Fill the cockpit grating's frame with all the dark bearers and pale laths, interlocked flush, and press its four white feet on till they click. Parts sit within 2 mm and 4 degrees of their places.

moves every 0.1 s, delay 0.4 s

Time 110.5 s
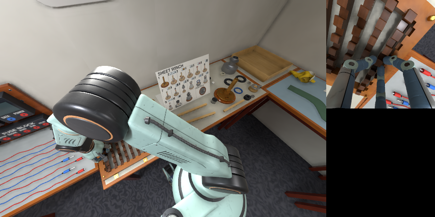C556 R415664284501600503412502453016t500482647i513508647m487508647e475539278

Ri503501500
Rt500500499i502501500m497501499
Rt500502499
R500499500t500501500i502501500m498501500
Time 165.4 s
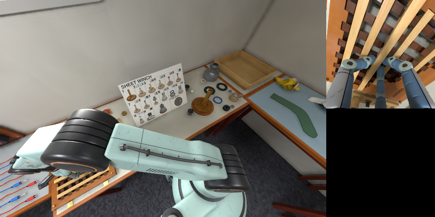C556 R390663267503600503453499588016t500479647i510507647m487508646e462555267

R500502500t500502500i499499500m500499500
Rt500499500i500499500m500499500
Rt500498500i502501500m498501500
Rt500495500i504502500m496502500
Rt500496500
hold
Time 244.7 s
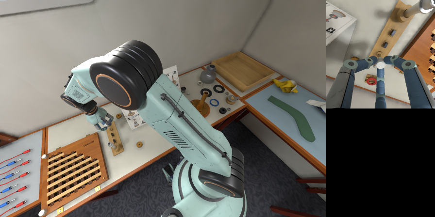C556 R411647317503600498412501452018t500483646i514508646m485509646e476544292

R494511500
hold
hold
hold
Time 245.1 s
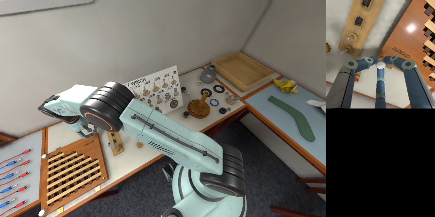C556 R392657313505600497413503451018t500483646i514508646m485509646e465562291

R502504500501500499500
R504507499502500499500
R503507499
R501505500
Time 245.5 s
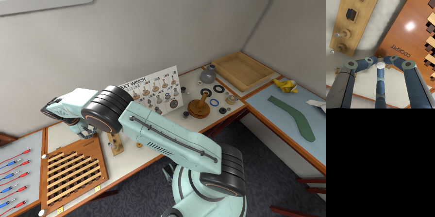C556 R390659313503600497413501451018t500483646i514508646m485509646e464562291

R500505500
R500505500
R500503500i495497498m506498498
hold
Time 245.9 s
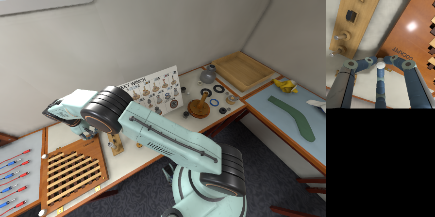C556 R391661312504600498413503451018t500483646i514508646m485509646e464563290

hold
Rt500503499i496498499m504498499
Rt500501500i498499500m501499500
Rt500499500i501501500m499500500
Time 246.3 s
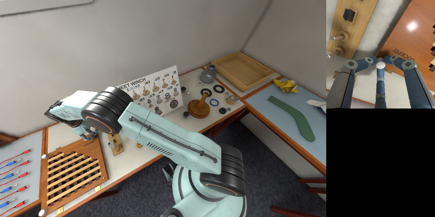C556 R391663312504600498413503451018t500483646i514508646m485509646e464563291

Rt500497500i502502500m497501500
Rt500495499i504502499m496502499
Rt500496500
Ri503502500
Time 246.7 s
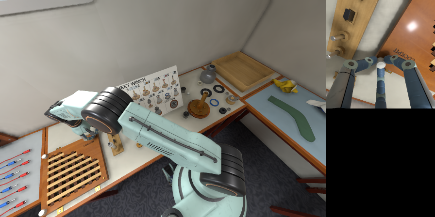C556 R391663312504600498413503451019t500483646i515508647m485509647e464563291

hold
Rt500499500
R500496500m499501501
R500492500t500503500i498499500m502499501
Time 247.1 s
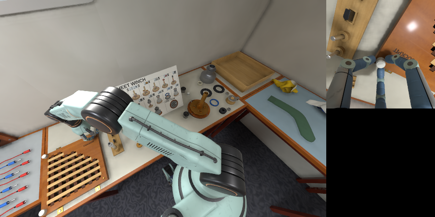C556 R391663312504600498413503451028t500478646i519510646m481511646e464563291

R500490500502500502500t500506498i492495496m507496497
R501491499503500504500t500503500i496498500m504498500
R501494499t500503501i497498501m503498501
Ri499500502
Rt500504500i496498500m504498500
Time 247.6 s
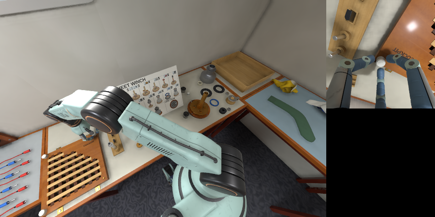C556 R391660312504600499413503451027t500479646i519511647m481511647e465561290

Rt500505500i495497500m505497500
Rt500505500i495497500m505497500
Rt500504500i496497500m505497500
Rt500505500i495497500m505497500
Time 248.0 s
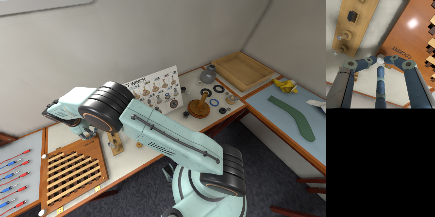C556 R392658312500600501413501451018t500483647i514508647m485509647e466558290

Rt500505500i495497500m505497500
Rt500505500i495497500m505497500
Rt500505500m504498499
R500501500t500505498i493496496m507496496
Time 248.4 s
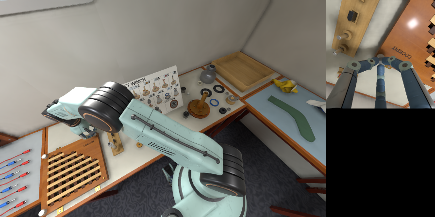C556 R392658312501600501413501451006t500489647i509505647m491505647e466558290

R500503500t500506497i492496495m508495495
R500506500t500505497i493496496m507496496
R500508500i493496496m507496496
R501510500t500510495i488493493m512493493
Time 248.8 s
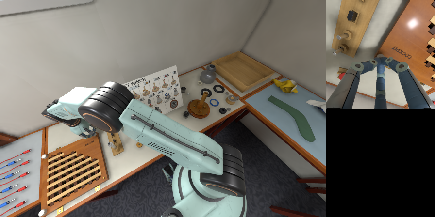C556 R391658312501600501413501451000t500492648i507504648m493504648e466558290

R501513500t500514492i482491489m517491489
R501514501t500510496i488494494m512494494
R501516501t500508496i490495495m510495495
hold
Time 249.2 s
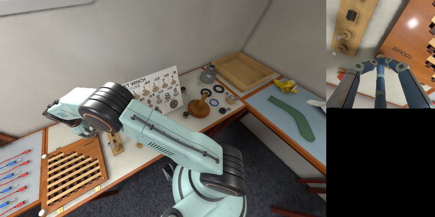C556 R391659312500600501413501451000t500492647i506503647m494503647e465559290

hold
R500507500
R500499500
R500498500t500503498i496498497m504498497
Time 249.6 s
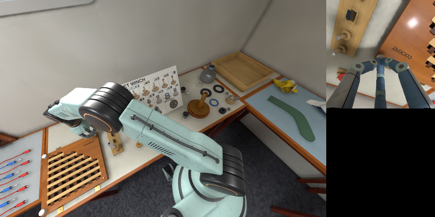C556 R391659313499600501413500451000t500492647i506502647m494503647e465559290

R501498500t500493499i505504499m494504499
Rt500487499i512508499m488507499
Rt500487500i512508500m488507500
hold
hold
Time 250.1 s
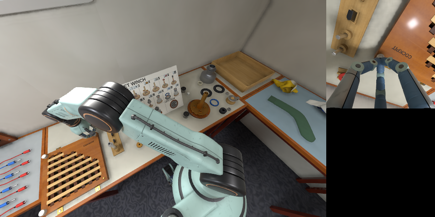C556 R392659312501600501413501451000t500492647i507503647m494503647e466558290

hold
R500501500m499501500
R500504500
R500508500t500499500i501500500m499501500
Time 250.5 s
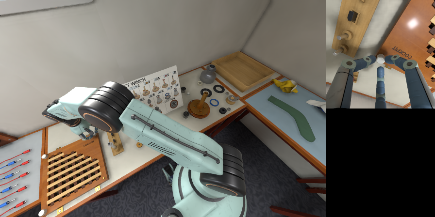C556 R392659312501600501413501451026t500478647i518511647m482510647e466558290

R500510500
R500509500
R500505500
hold
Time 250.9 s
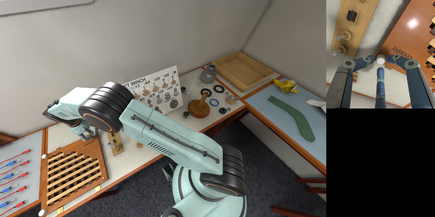C556 R392660312501600501413501451029t500478647i519511647m481511647e465559290

hold
Rt500505500i495497500m505497500
hold
Rt500505500i495497500m505497500
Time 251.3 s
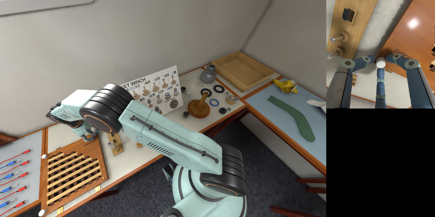C556 R392663312501600501413501451030t500477647i520511647m480511647e465560290

Rt500505500i495497500
Rt500505500i499499499m501500499
Rt500501499i497498498m504498498
Rt500502498i496498497m505497497
Ri495498498m505497498
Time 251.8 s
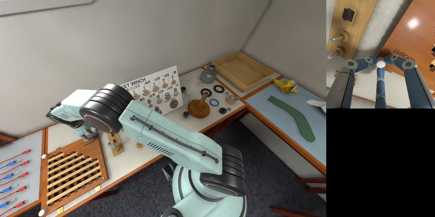C556 R392663312501600501413501451020t500483647i515509647m484509648e465560290

R500499500
R500497500i496498499
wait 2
R500498500
hold
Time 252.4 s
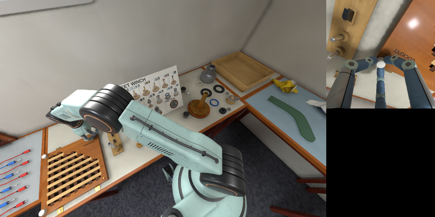C556 R392663312501600501413501451019t500483646i515508647m484509647e465560290

hold
Rt500501500i498499499m502499499
Rt500501500i499500500m499500500
Rt500498500i502501500m498501500
Rt500496500i504502500m496502500
Rt500494499i506503499m496503499
Rt500496500i504502500m498502500
Ri502501500m499501500
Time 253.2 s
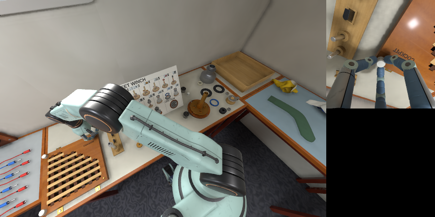C556 R392662312501600501413501451020t500483647i515509648m483509647e465560290

hold
R500496500t500499500i501501500m499500500
R500487500
R508482501500499501500
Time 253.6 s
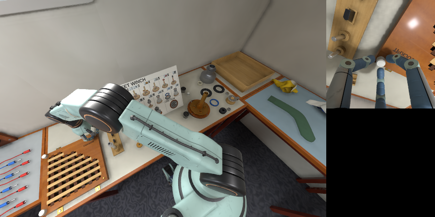C556 R392662312501600501413501451030t500477647i520511647m480512647e465560290

R522483503500498500500
R537482506500496500500i500500499
R549481508500495500500
R558480510500494500500
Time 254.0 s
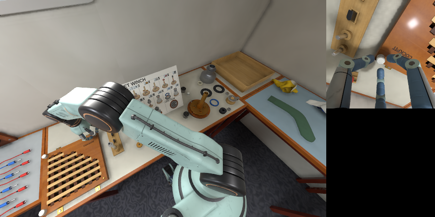C556 R393657312500600501413501450032t500476647i521512647m479512647e467556290

R560482512500493500500
R560485514500493500500t500499500
R560487516500494499500
R560488517500494499500
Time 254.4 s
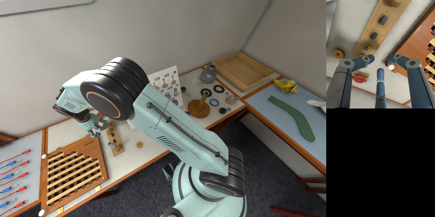C556 R413649315499600501417500444032t500476647i521512646m479512647e481538291

R560489519500494499500
R559491522500494500500
R557493525500494500500
R556495527500494499500
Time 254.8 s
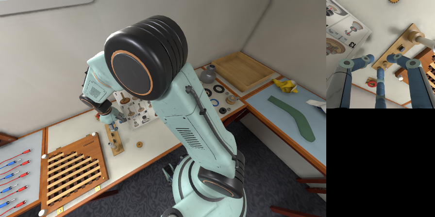C556 R439643322498600501423499436033t500475647i521512646m479512647e498524292

R557496529500494499500
R556497530500494499500
R555498532501495499500
R554499533501495499500
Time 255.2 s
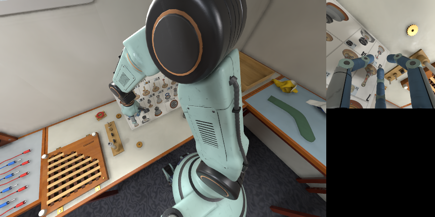C556 R464640332497600501429499429033t500475647i521512646m479512647e513517292

R555499533500495500500
R555498533500494500500
R556498534501494499500
R555499534501495499500
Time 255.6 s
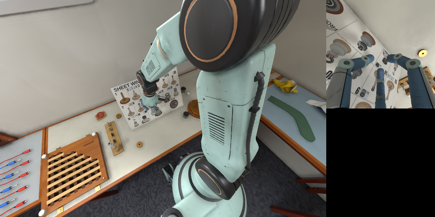C556 R489639344497600501435499424033t500475647i521512646m479512647e523514294

R554500533500495499500
R555500534500494499500
R554500534501495499500
R553502535501495499500
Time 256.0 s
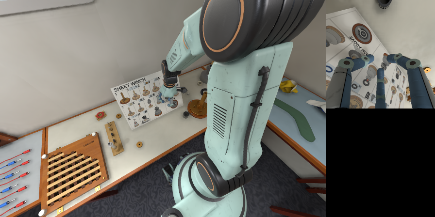C556 R512638358497600500442498419033t500475647i521512646m479512647e530515299

R551505536500495499500
R546511540500495499500
R538520543501496499500
R525530545502496498500
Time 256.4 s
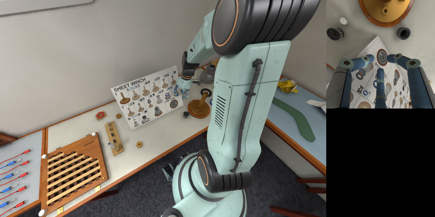C556 R536639372497600500449498414033t500475647i521512646m479512647e538519308

R509540544503497497500
R498540535502498497500
R495530520
R497518508500500500500
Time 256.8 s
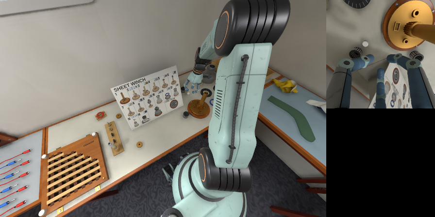C556 R553646390498600500455499411033t500475647i521512646m479512647e545530323

hold
R499502500500500500500
R499500500
hold
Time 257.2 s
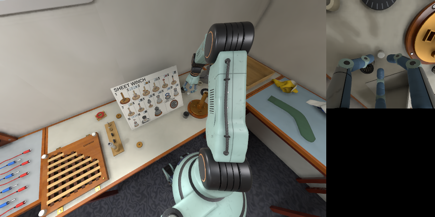C556 R553659400500600500457500410033t500475647i521512646m479512647e545542333

R501506500
R501516498
R501521498
R501519499
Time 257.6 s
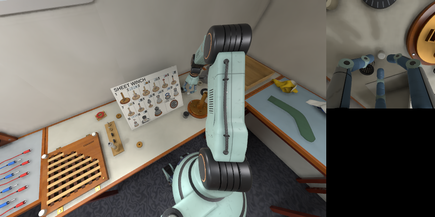C556 R553660400500600500457500410033t500475647i521512646m479512647e545542334

R500513500t500505500i496498500m505497500
hold
R500501500t500505500i496498500m505497499
Rt500505500i496498500m505497499
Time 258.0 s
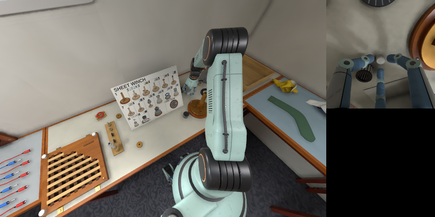C556 R553667399500600500457500410033t500475647i521512646m479512647e546546336

Rt500505500i496498500m505497500
Rt500505500i496498500
Rt500502499i498498499m502499499
Rt500504497i495496497m506497496
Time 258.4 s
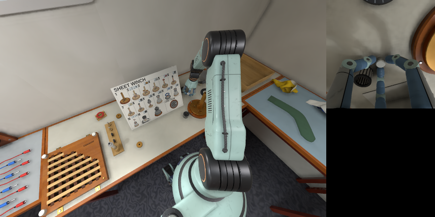C556 R553669399500600500457500410021t500481647i517510646m484509646e546547337

R500497500
R500489500t500504498i495497497m505497497
R500478500i495498498
R500468500
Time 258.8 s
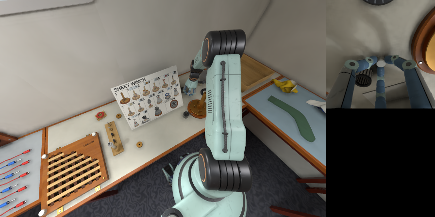C556 R553669399500600500457500410018t500483647i516509647m486508647e546547337

R500471500
R500485500
hold
hold
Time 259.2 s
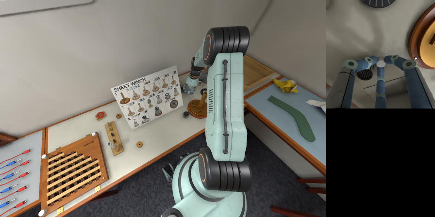C556 R553660399500600500457500410018t500483646i516509646m486508646e545542333

R499489489500499500500
R497477476500498500500
R490471463500496500500
R482473454500495501500
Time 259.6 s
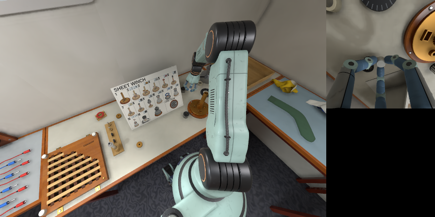C556 R553656399500600500457500410018t500483646i516509646m486508646e545540332

R471480451500495501500
R461489453499495500500
R455495455499496499500
R453499457499496500500
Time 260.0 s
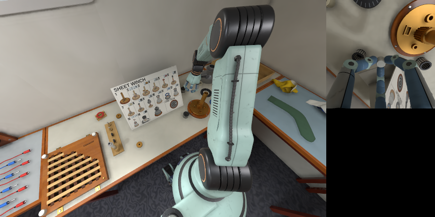C556 R549645384499600501461501408018t500483646i516509646m486508646e542526319

R452500458499496500500
R452501458499496500500
R452501458500496500500
R452501460500496500500
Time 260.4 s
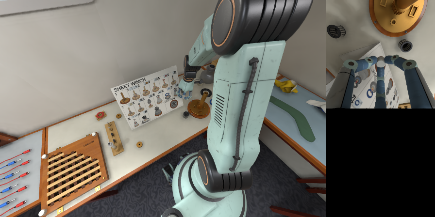C556 R530642365500600501468501405018t500483646i516509646m486508646e535517305

R458501465499497500500
R468501474499498500500
R483501486499498501500
R494501496
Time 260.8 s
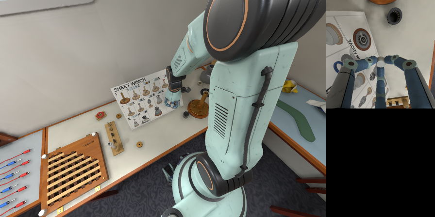C556 R510643347501600502473502404018t500483646i516509646m486508646e529513295

hold
R500500500
B499501500
B490502501
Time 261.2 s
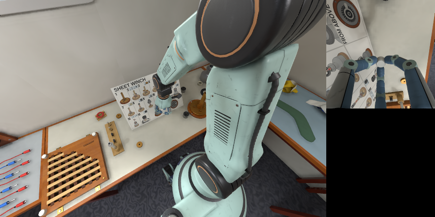C556 R501643340501600501476501403018t500483646i516509646m486508646e526513292

B476505502
B463508502
B460509502
R500499499i494498497m504497498 B466507502
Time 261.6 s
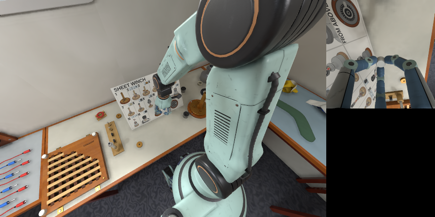C556 R501643339501600501476501403018t500483646i516509646m486508646e527513291

B481504502
hold
hold
hold
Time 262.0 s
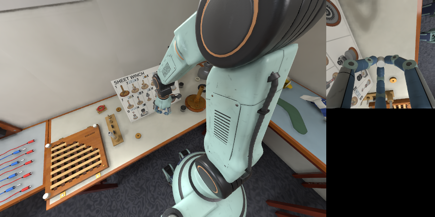C556 R501643341500600501476501403018t500483646i515509646m486508646e526513294

hold
hold
Ri496497498
hold
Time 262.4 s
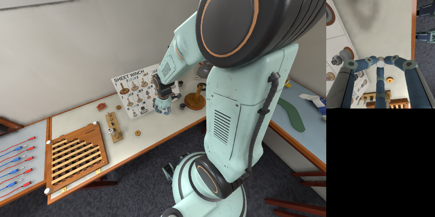C556 R501643340500600501476501403018t500483646i515509646m485507646e527513292

hold
hold
R488501489500499500500
R473501478500498500500
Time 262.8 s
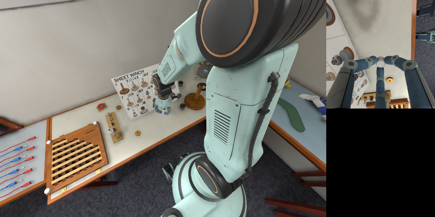C556 R501643340500600501476501403018t500483646i515509646m485508646e526513292

R461502468500497499500
R454502461500497499500
R450503458500496500500
R450503458500496500500
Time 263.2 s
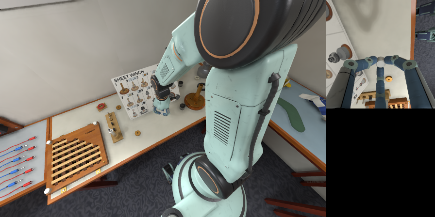C556 R495643336501600501477501403018t500483646i515509646m485508646e525513291

R450503459500496500500
R451503459499496500500
R450503458499496500500
R450503458500496501500
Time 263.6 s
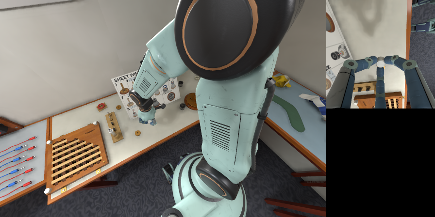C556 R474644319502600502483503402018t500483646i515509646m485508646e516513287

R449504458500496501500
R450505459499496500500
R451508459499497500500
R451512459500497500500
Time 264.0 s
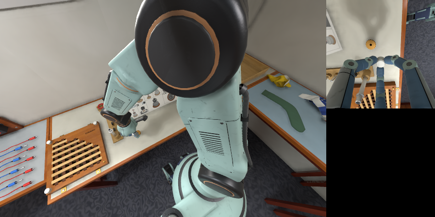C556 R453646301503600503489503401018t500483646i515509646m485508646e505517283

R454518461501496500500
R458523464501496500500
R473523478
R487520490498499501500
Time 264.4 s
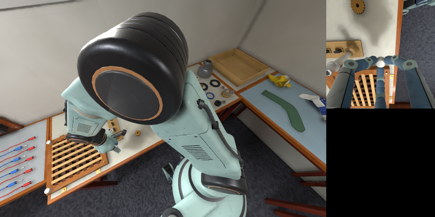C556 R431649284503600504494504400018t500483646i515509646m485508646e489525277

R496511498
Ri496497498m506498497
hold
hold
